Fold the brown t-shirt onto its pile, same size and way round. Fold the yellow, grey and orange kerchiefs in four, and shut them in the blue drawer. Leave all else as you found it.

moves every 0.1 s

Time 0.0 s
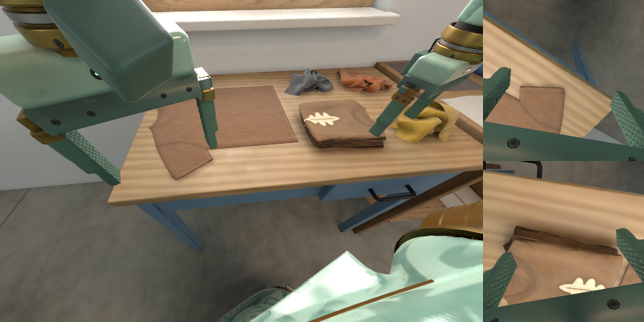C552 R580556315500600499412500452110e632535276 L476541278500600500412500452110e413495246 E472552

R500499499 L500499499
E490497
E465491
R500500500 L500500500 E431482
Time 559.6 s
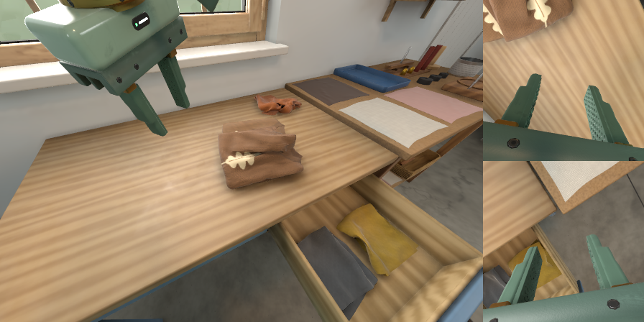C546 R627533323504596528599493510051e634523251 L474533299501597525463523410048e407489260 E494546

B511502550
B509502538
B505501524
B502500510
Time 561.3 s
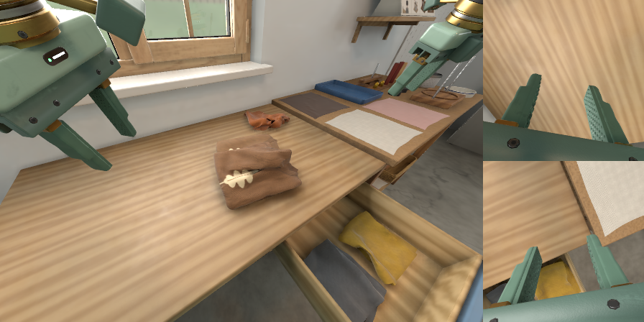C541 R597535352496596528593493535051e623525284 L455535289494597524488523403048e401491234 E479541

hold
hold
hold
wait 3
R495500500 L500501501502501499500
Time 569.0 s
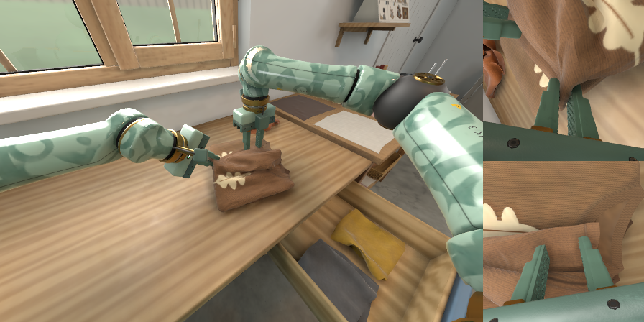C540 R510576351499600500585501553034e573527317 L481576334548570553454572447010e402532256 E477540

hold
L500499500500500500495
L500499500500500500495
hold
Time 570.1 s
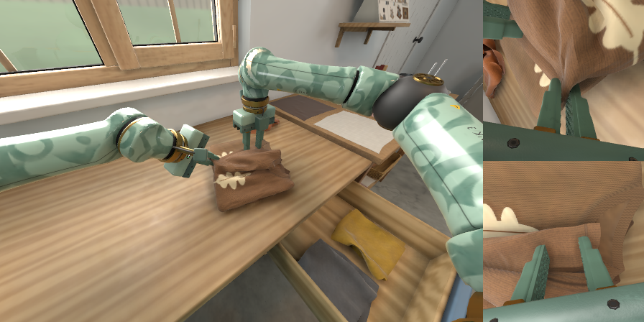C540 R510576351499600500585501553034e573527317 L480576335548570553454571447007e402532256 E477540

R500502500
R500503499
R500503499
R501503499
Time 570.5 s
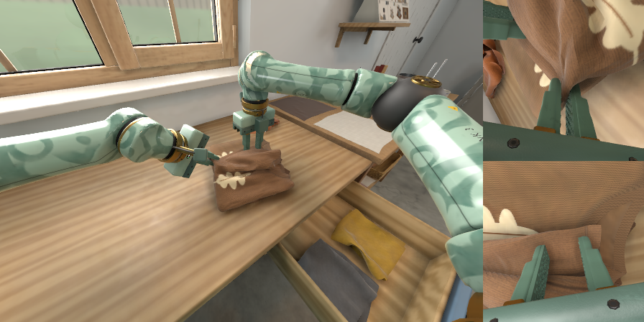C540 R510578351499600500585500552034e573528318 L480576335548570553454571447007e402532256 E477540

R500502500
R500502499
R500503499
R501503499
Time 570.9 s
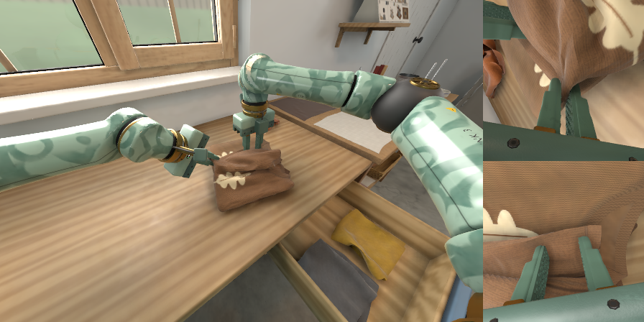C540 R510579351499600500585501552034e573529318 L480576335548570553454571447007e402532256 E477540

R500503500
hold
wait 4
R500502499500500500495
hold
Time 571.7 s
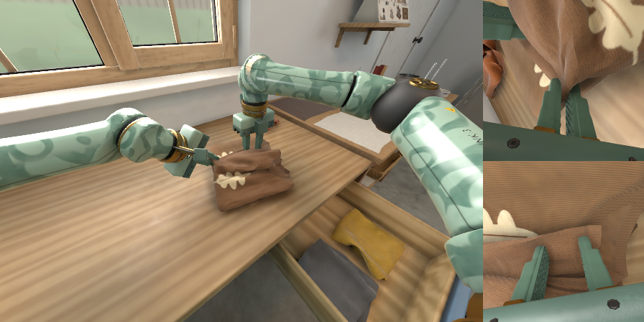C540 R510579351499600500585500552034e573529318 L480576335548570553454571447007e402532256 E477540

R499502499500500500493
R499502499
R499503498500500500495
R498502498
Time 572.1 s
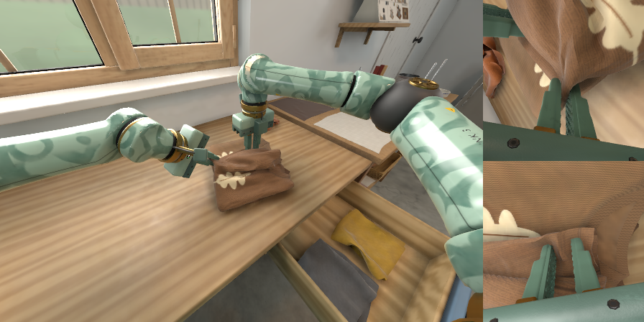C540 R510579351499600500585500552018e573529318 L480576335548570553454571447007e402532256 E477540

R498502498499500500494
R498503498
R498503498500500500494
R496502497500500500494
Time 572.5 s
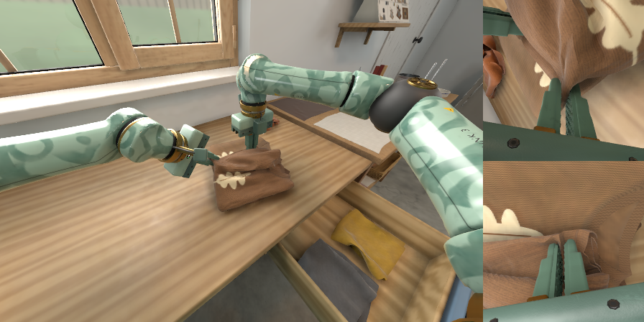C540 R509579350499600500585501552005e573529318 L480576335548570553454571447007e402532256 E477540

R496503497
hold
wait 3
R499502498
R499500498 L500499500
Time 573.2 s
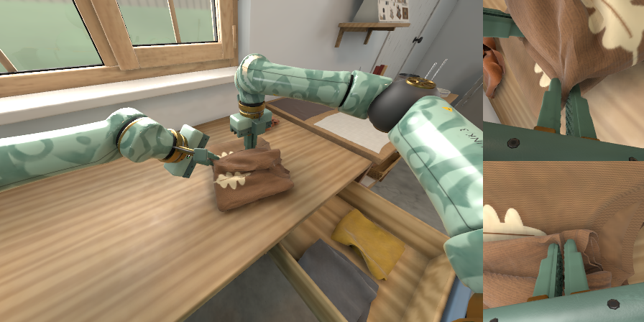C540 R508579350500600500585500552005e572529318 L480576335548570553454571447007e402532256 E477540

R499498499 L500497500
R499495499 L499495501501500500500
R499492500 L499495502
R500492501 L499495504
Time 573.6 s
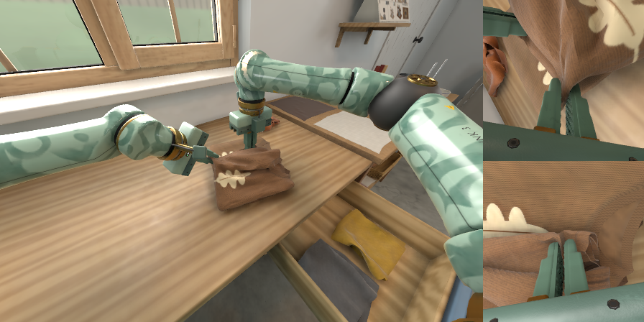C540 R508577350500600500585501552004e572528318 L480575335547570554454572448007e403531256 E477540

R500494502500501499500 L499496505500501500500
R499496503500502499500 L498497507500502500500
R498497504501503500500 L498498509
R498498507501503500500 L498498510501501500500
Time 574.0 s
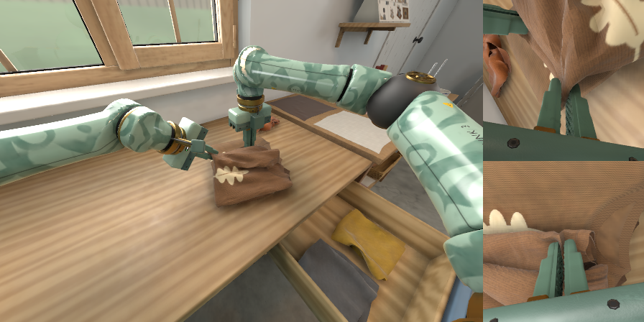C540 R508575352500600500587500550004e570527318 L479574339548570553453572449007e404532257 E477540

R498498509500502500500 L498498511501502500500
R498499509500502500500 L497498512
R498499508 L498499511500501499500
R498499507500502500500 L499499508
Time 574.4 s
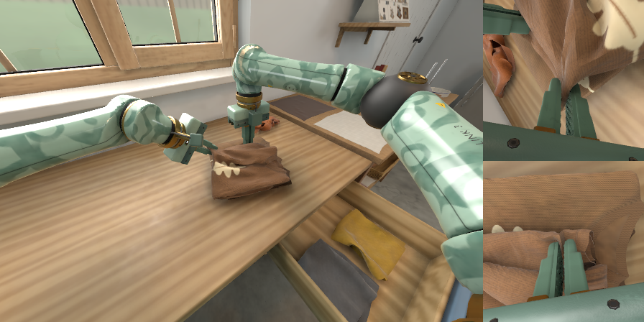C540 R507575355500600500588500548004e567527318 L478573344550569552452572450007e406533259 E477540

R498499505 L498499506500501500500
L499499503
hold
hold
hold
